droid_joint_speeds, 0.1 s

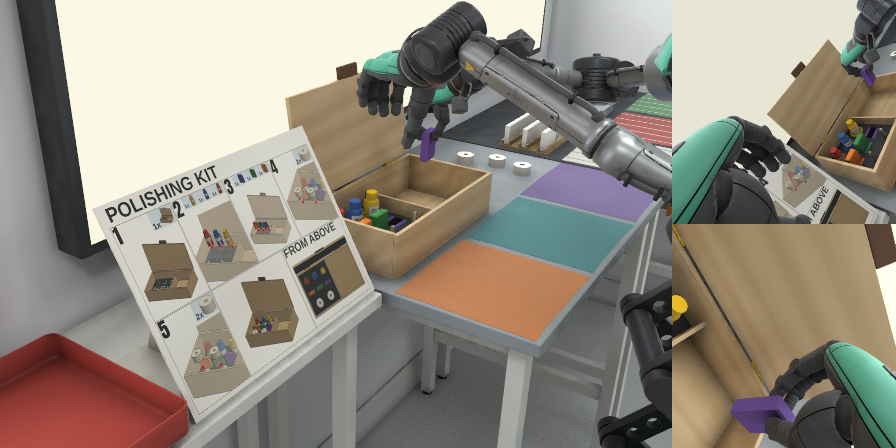R joints 61 56 -50 117 26 -102 45, 529 -315 972, -1 -43 -90, 97 -22 10, 11, tips 16 34 125, 24 60 125, 6 59 126, -10 43 56, -22 42 51. L joints 99 64 -70 97 122 -59 -32, 538 168 1140, 17 -32 -93, -42 83 -36, 51, tips 15 -14 125, 21 -80 125, 4 -80 125, -12 -81 122, -28 -83 110. Torso joints 235. Base. Camera 442 1135 1439, 17 -89 -42, -98 -19 0

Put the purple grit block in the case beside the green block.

[0.28, -0.91, -0.24, -0.60, -0.36, -0.55, 0.27, 1.00, 0.000, 0.000, 0.000, 0.000, 0.000, 0.000, 0.000, 0.000, 0.000, 0.000, 0.000, 0.000, 0.000, 0.000, 0.000, 0.00, 0.00, 0.00, 0.01, 0.00, 0.00, 0.01, 0.46, 0.000, 0.000, 0.000, 0.000, 0.000, 0.000, 0.000, 0.000, 0.000, 0.000, 0.000, 0.000, 0.000, 0.000, 0.000, 0.000, 0.000, 0.000, 0.00]
